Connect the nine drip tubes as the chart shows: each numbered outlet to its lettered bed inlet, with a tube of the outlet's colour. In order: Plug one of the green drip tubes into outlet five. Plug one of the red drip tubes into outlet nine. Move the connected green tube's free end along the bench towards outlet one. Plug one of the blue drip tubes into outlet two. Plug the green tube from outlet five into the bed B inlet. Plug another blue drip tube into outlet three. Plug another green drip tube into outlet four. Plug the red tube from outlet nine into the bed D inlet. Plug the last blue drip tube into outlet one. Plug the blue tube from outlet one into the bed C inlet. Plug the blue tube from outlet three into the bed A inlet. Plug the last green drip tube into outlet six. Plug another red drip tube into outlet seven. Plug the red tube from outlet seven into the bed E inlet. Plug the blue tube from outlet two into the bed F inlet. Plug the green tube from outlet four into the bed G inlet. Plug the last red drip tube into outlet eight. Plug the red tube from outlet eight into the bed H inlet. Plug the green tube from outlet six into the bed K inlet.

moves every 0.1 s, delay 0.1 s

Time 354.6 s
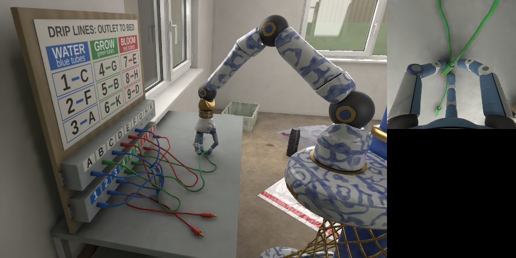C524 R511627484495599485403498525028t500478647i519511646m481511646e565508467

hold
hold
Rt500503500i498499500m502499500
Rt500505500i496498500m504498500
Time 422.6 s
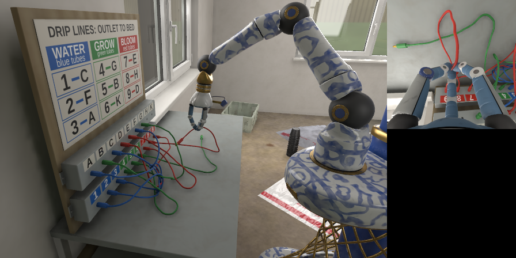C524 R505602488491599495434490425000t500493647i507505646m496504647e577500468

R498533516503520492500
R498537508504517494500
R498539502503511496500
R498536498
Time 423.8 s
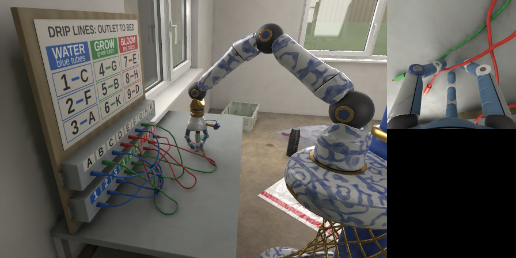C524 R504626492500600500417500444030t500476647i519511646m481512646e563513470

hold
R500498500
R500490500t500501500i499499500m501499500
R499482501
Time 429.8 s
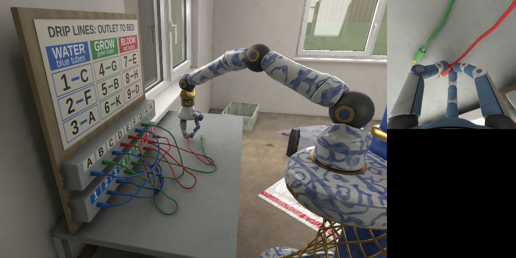C524 R493622515500600500401500484007t500484646i507507644m494506643e557529475

hold
hold
hold
R500493499
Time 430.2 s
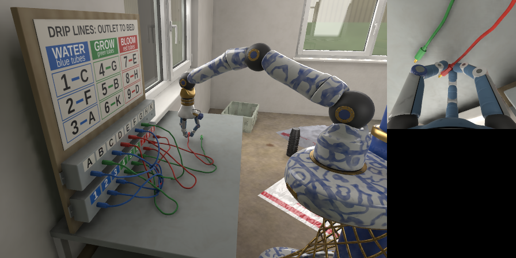C524 R493622515500600500401500484007t500484646i507507644m494506643e557529475

R500487497
R500483495500497500500
R499482492500493501500
R499480490500489501500
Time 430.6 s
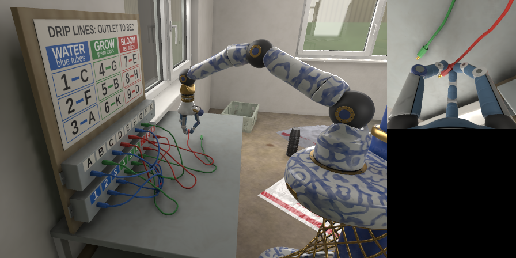C524 R493615513499600500402499479007t500484646i507507644m494506643e559524474

R500478489501486501500
R499476488501484502500
R498475486500481502500
R497475485501477502500
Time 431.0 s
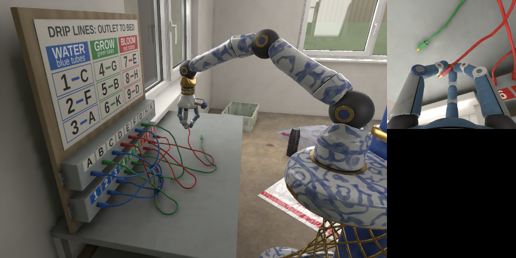C524 R493605508497600501410497456007t500484646i507507644m494506643e562516471

R495475482501474502500
R492474479502472503500t500517491i485489489m511491492
R489474478503470503500t500519490i483487487m513489490
R486475475503467503500t500521489i481486485m515488488e506489495
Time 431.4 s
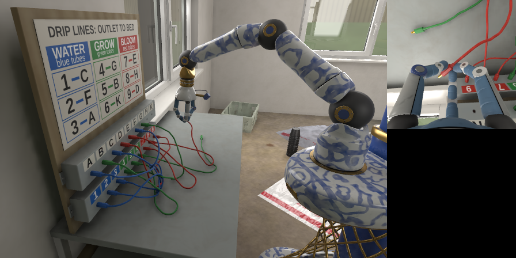C524 R489594499492600502436497423007t500484646i507507644m495506643e566508468

R483476472503466503500t500522488i480485484m516487487e504492495
R480477470504466503500e500494493
R476478468504467503500
R474485472504473502500
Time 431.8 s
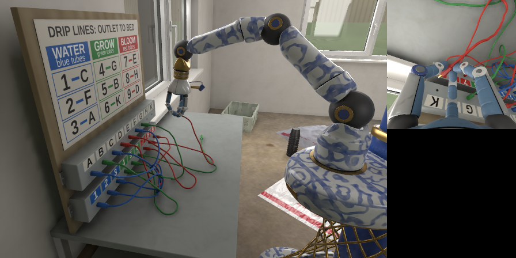C524 R480584487487599503482500402007t500484646i507507644m495506642e565506465

R474494477503480502500
R474504483502489501500t500519490i483487487m513489490
R476512489t500516492i487489490m509491493
R480516495500500501500
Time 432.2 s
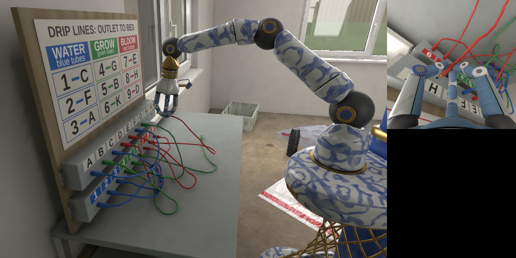C524 R469585479485599503501504400007t500484646i507507644m495506642e557512462

R487516499
R495510501i487489491
R498503501500500500500
hold
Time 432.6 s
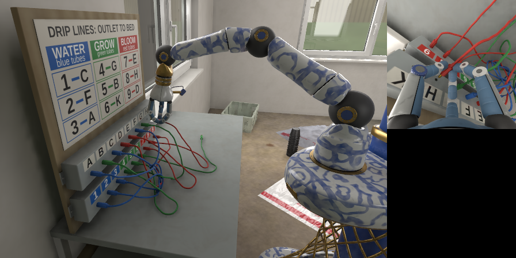C524 R466589479485599503501503400007t500484647i507507644m495506643e554516462

R500500500
hold
hold
R494499501500499499500i486489490m510491493
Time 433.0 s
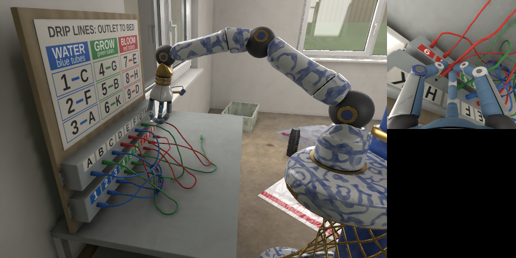C524 R466589479485599503501503400007t500484647i507507644m495506643e554516462

R489498501t500517491i485488489m511490492
R490500501500499499500
R494501501
R496499502501500502500
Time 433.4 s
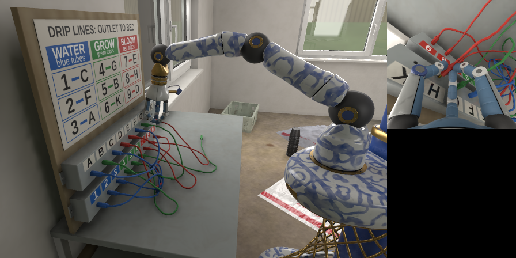C524 R462589479486599503502503400007t500484646i507507644m495506643e550521460

R496498501501500504500
R496496501501500507500t500519491i483487488m512490491
R495496501502500509500t500521489i481486485m515488488
R494497500502500510500t500523487i478484482m517486486
